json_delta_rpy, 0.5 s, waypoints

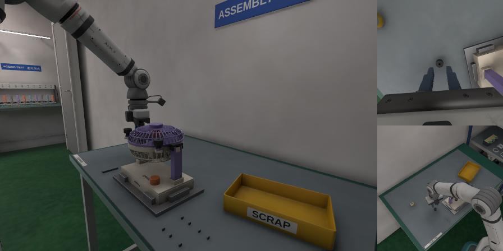R 566 -81 84, 0 0 -100, -47 -88 0, 26. Base. Camera 98 -593 275, 83 53 -19, 54 -84 1

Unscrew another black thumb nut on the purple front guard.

{"arm": {"position": {"x": -67.4, "y": -45.6, "z": 102.9}, "rotation": {"roll": -0.3, "pitch": -0.2, "yaw": -57.1}, "grip": 0.28}}
